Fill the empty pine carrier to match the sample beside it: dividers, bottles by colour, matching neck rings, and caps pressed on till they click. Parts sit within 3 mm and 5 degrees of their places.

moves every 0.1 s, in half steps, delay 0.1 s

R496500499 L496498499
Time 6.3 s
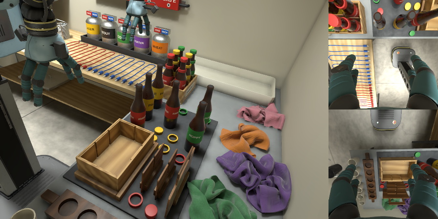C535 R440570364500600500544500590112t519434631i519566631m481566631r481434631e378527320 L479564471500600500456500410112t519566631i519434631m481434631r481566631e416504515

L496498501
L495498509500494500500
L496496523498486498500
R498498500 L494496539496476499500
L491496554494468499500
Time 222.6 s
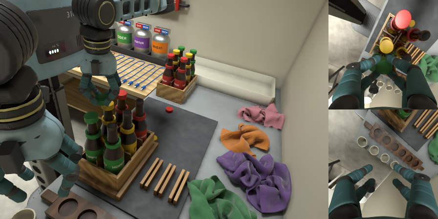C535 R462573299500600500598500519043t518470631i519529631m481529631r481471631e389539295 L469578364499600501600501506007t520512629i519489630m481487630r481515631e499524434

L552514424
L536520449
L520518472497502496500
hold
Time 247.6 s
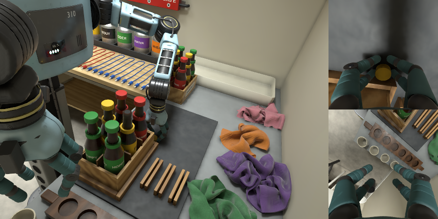C535 R462573299500600500598500519043t518470631i519529631m481529631r481471631e389539295 L507644406500600500596500473000t518510627i519494625m481477631r481523631e510557476

L524492510t500498499i500503498
L527502514t500503501i500496502m500517494r500483494
L522506511t500506503i500493504m500514496r500486496
Lt500513504i500485506m500504499r500496499
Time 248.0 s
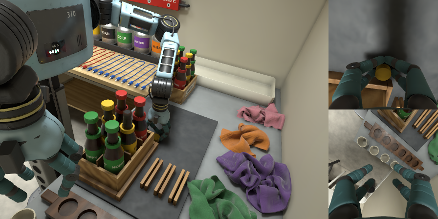C535 R462573299500600500598500519043t518470631i519529631m481529631r481471631e389539295 L510644407500600500596500473000t518510627i519494625m481477631r481523631e510557477

Lt500518503i500478505m500495500r500505500
Lt500516502i500480503m500493500r500507500
Lm500492500r500507500
Li500493501m500495501
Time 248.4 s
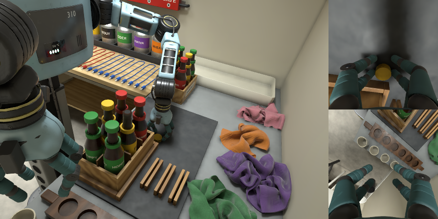C535 R462573299500600500598500519043t518470631i519529631m481529631r481471631e389539295 L512644408500600500596500473038t518528630i519474630m481472631r481528631e510557477

Lm500498500r500502500
hold
hold
L498478500500504500500t500496500i500505500m500505500r500496500
L498460498500508500500
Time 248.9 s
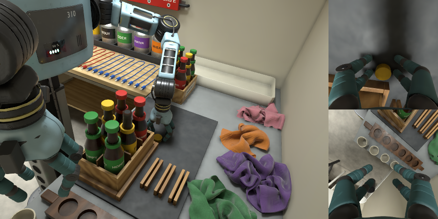C535 R462573299500600500598500519043t518470631i519529631m481529631r481471631e389539295 L512644408500600500596500473045t518530631i519469631m481469631r481531631e510557477

L494444489498520500500t500496500r500496500
L490446479498528500500i500504499m500504500r500496500
L490464475500530500500t500492498i500513496m500512497r500487497
L490488477500524500500t500498499i500505499m500504499r500496499
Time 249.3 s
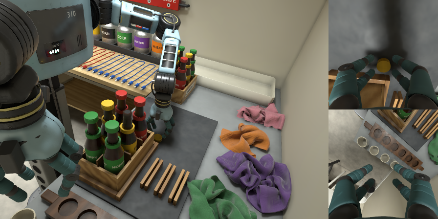C535 R462573299500600500598500519043t518470631i519529631m481529631r481471631e389539295 L511637406500600499593499463035t518526631i519475631m481474631r481526631e511553477

L493500485t500501501i500498501m500498501r500501501
L497502492500508500500
Lm500496501
hold
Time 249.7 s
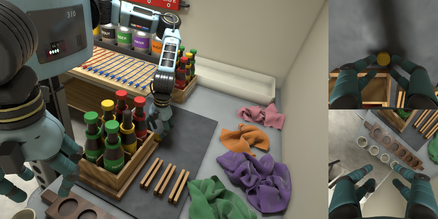C535 R462573299500600500598500519043t518470631i519529631m481529631r481471631e389539295 L510636403500600500590500456033t518526631i519476631m481476631r481524631e511553475

L498500502r500501500
hold
hold
L501508504
L503516504
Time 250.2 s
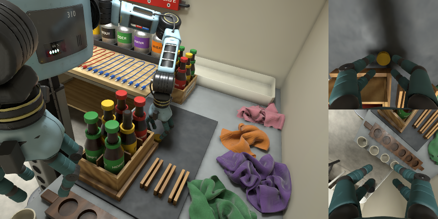C535 R462573299500600500598500519043t518470631i519529631m481529631r481471631e389539295 L510636403500600500589500455035t518526631i519475631m481475631r481525631e511554475

L503528504
L502536502t500494500i500505500m500505500r500495500
L500536502
L500530502t500494500i500505500r500495500
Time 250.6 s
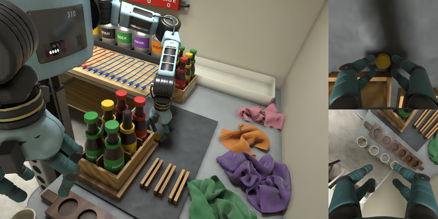C535 R462573299500600500598500519043t518470631i519529631m481529631r481471631e389539295 L511641403500600500589500455028t518522631i519478631m481478631r481523631e511556473

L498520502t500494500i500505500m500505500r500495500
L498514502t500494500i500505500m500505500r500495500
L498506502t500494500i500505500r500495500
Lt500499500i500505500m500505500r500495500
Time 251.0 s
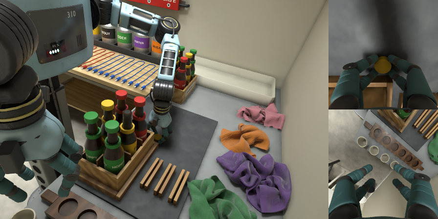C535 R462573299500600500598500519043t518470631i519529631m481529631r481471631e389539295 L511644403500600500589500455017t518516632i519483631m481482631r481517631e510557473

Li500500499m500499500r500495500
Lt500495498i500506498m500505498r500495498
Lt500487495i500515494m500515494r500486494
Lt500485494i500521491m500521491r500481491
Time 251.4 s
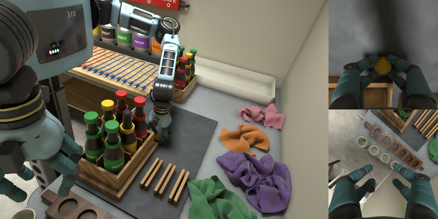C535 R462573299500600500598500519043t518470631i519529631m481529631r481471631e389539295 L511644403500600500589500455014t518514631i519484631m481483631r481514631e510557473

L498496502
L498478502
L498452502m500518492
L498416502e506456513
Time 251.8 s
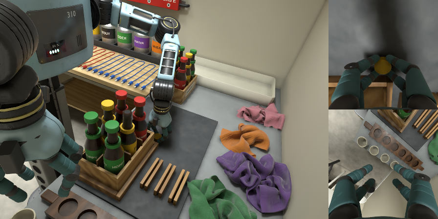C535 R462573299500600500598500519043t518470631i519529631m481529631r481471631e389539295 L511642403500600500589499455011t519513630i519485631m481485630r481514630e510556474

L498386502
L498364502t500487494i500521490m500520491r500481491
L498354502t499486494i500523489m500523489r500478489
L498348502t499485493i500524488m500525488r500475487
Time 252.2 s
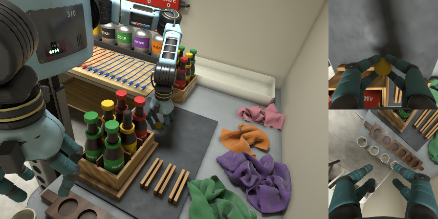C535 R462573299500600500598500519043t518470631i519529631m481529631r481471631e388539295 L511623403501600499590499456004t520508629i519488630m481489629r481513630e511547477

L498346500i500523488m500520490
L491348493m500520489
L483350483502498502500e497434484
L468360465
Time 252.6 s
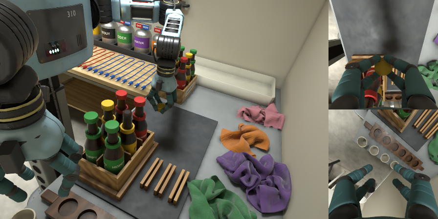C535 R462573299500600500598500519043t518470631i519529631m481529631r481471631e388539295 L510600402501600499590499456004t521508629i519488630m481489629r481513630e511538479

L454372445
L439396425500498502500
L429420413
L421444406500498502500
